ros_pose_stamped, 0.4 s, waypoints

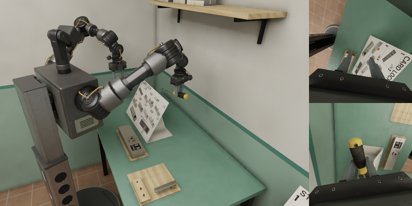R 587 -282 320, 0 0 -100, -100 -5 0, 31. L 447 142 326, 0 0 -100, 99 -11 0, 50. Base. Camera -293 -1012 874, 60 64 -48, 73 -68 1
right_pose: {position: {x: 0.5875, y: -0.2824, z: 0.3205}, orientation: {x: 0.723, y: -0.690, z: 0.000, w: 0.001}}
right_gripper: {position: 0.0310}
left_pose: {position: {x: 0.4475, y: 0.1416, z: 0.3261}, orientation: {x: 0.746, y: 0.666, z: 0.001, w: 0.000}}
left_gripper: {position: 0.0504}
base: {forward: 0.0000, left: 0.0000, turn_left: 0.000}

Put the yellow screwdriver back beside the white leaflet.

right_pose: {position: {x: 0.6358, y: -0.3172, z: 0.1751}, orientation: {x: 0.647, y: -0.762, z: -0.001, w: 0.001}}
right_gripper: {position: 0.0000}
left_pose: {position: {x: 0.4477, y: 0.1412, z: 0.3259}, orientation: {x: 0.746, y: 0.666, z: 0.001, w: 0.000}}
base: {forward: 0.0001, left: 0.0000, turn_left: 0.000}
